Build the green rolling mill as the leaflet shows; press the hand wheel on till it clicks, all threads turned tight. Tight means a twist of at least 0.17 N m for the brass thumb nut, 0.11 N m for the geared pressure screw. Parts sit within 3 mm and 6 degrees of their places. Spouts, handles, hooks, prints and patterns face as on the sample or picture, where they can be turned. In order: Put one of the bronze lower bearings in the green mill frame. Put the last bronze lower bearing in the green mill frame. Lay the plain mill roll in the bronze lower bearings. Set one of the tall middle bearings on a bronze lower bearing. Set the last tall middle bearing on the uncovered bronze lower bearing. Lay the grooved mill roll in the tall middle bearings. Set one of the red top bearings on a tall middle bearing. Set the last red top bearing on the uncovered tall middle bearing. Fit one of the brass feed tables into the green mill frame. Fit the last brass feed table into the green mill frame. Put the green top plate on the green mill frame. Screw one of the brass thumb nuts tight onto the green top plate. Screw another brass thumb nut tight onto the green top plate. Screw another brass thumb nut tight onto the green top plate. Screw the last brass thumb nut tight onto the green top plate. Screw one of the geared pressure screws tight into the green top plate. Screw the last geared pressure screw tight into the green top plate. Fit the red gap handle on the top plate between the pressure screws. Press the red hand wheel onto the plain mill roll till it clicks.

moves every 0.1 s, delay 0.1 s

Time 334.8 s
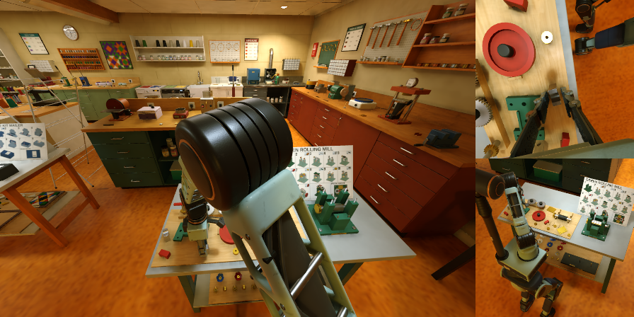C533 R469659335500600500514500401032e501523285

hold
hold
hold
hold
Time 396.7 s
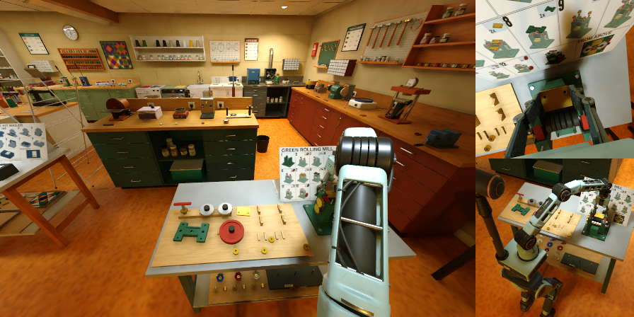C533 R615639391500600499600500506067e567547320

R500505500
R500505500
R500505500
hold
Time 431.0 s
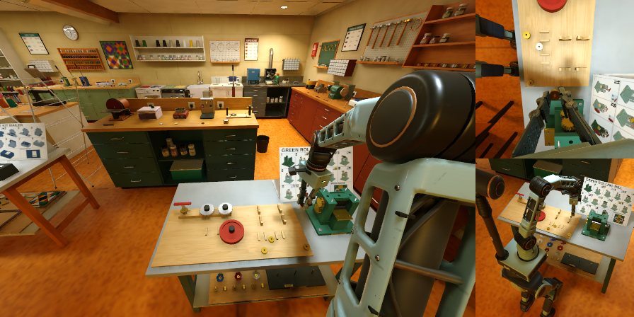C533 R574627363500600500468500595022e553517288

R546486518
R548487519500499499500
R548488519501499499500
R548490519501499499500
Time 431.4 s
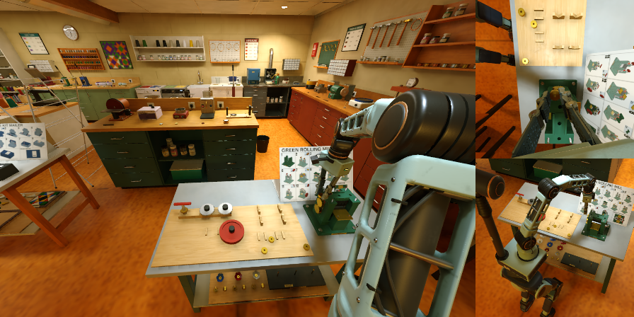C533 R594621371499600499467501594022e562522295

R548492519
R548494519500499500500
R544495518
R539496516501499499500
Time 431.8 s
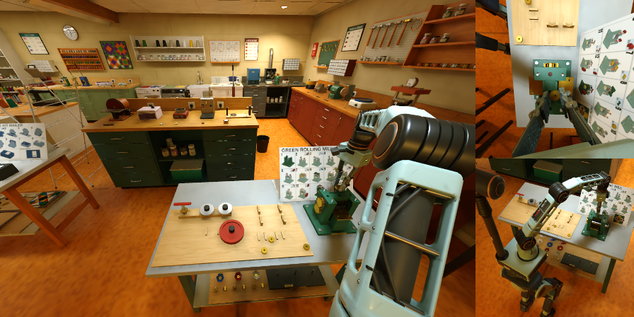C533 R615617379499600499465501594022e573533304

R526501511
R512506506
hold
hold
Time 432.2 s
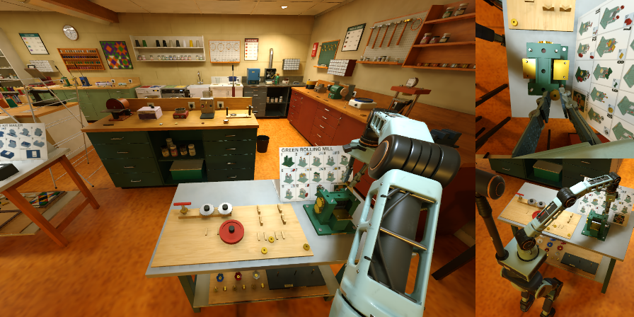C533 R627618384500600500464500593022e580544310

R500500500
hold
hold
hold
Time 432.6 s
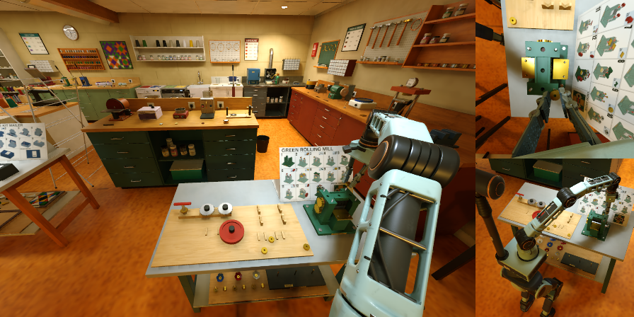C533 R627618384500600500464500593022e580544310

R500503500
R500506499
R500508499
R500507499
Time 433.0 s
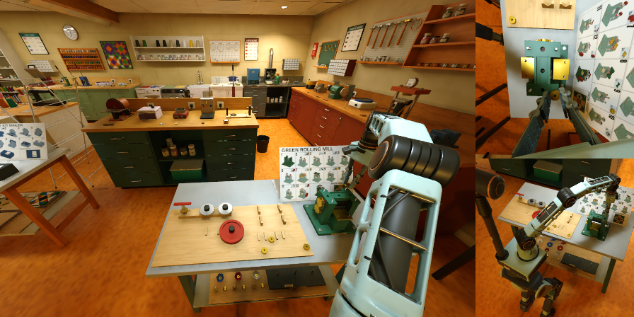C533 R627620384500600500464500593022e580544310

R500506500
R500506500
R500506500
R500506500
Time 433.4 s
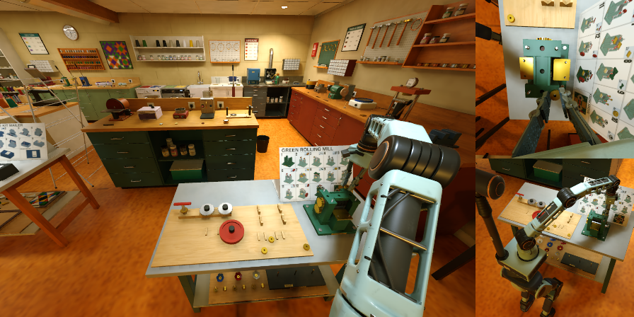C533 R627623384500600500464500593022e580544310

hold
hold
hold
R500500500500512500504
R500500500500527500500
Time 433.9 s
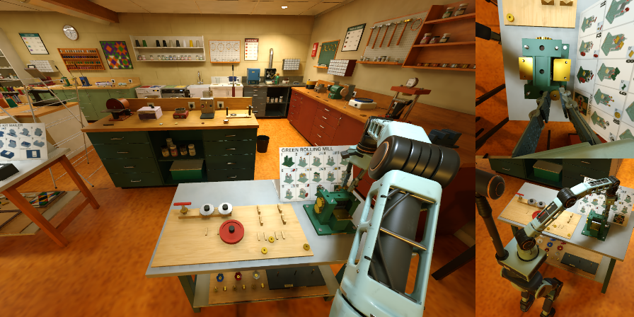C533 R627624384500600500464500593022e581544310

R500500500499539500500
R500500500499546500500
R500500499500549500500
R500500499500550500500e491500507
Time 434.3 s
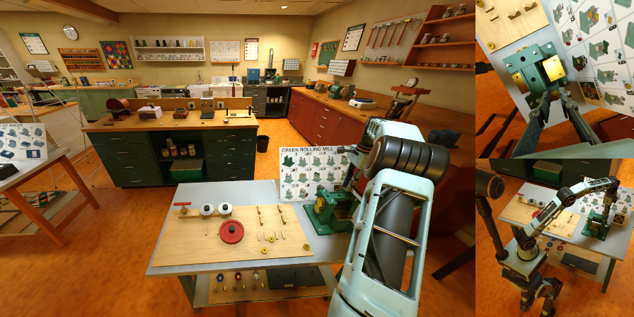C533 R627624384500600500519500598022e578544312

R500500499499551501500
R500500499499551500500
R500500498499552500500
R500500498499551501500
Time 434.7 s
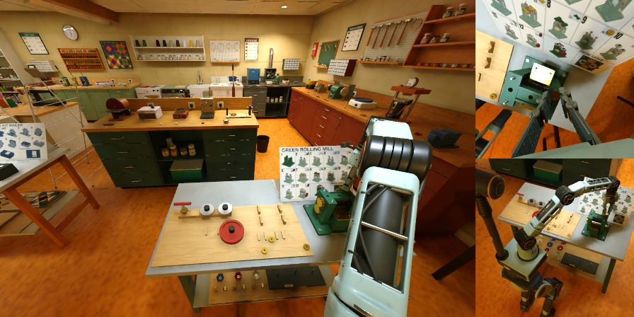C533 R627624384500600500582500558023e575544314

R500500498499551501500
R499500498499551500500
R499501498499552500500
R499501497499552501500
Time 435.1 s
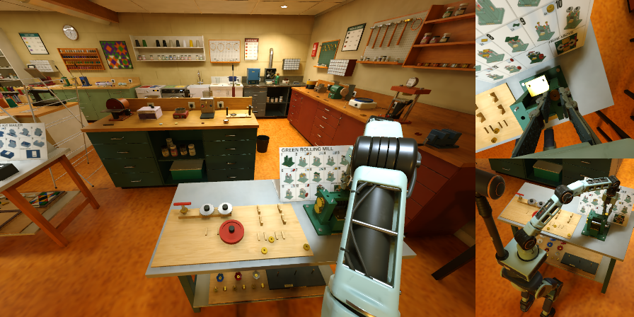C533 R628624384500600500600500494023e572545316

R498501498499551501500
R498501498499551501500
R498501498499550501500
R498501498499552501500
